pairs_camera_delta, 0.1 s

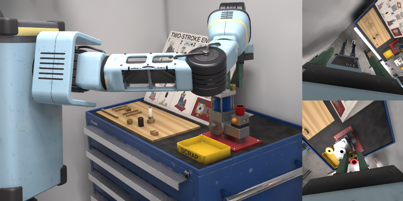R 247 -49 1430, 6 96 28, 96 -14 25, 27. L -298 -370 1547, 6 95 30, 93 6 -37, 110. Base. Camera 558, -6 -95 -29

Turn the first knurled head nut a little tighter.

R: position x=-9 y=-24 z=-2 rotation rx=+0.1 ry=-2.5 rz=-0.3 | L: position x=-2 y=+0 z=+0 rotation rx=+0.0 ry=+0.0 rz=-0.1 | base forward=+0 left=+0 turn_left=+0.0
